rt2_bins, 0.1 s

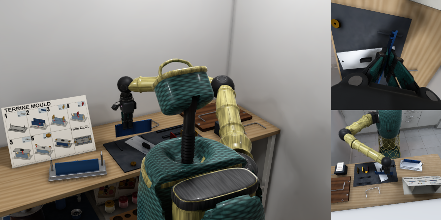R 822 -51 132, 0 0 -100, 100 -5 0, 4. Base. Camera -885 509 1073, 82 -38 -43, -41 -91 1

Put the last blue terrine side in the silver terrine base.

0 123 145 128 128 128 126 255 128 128 128
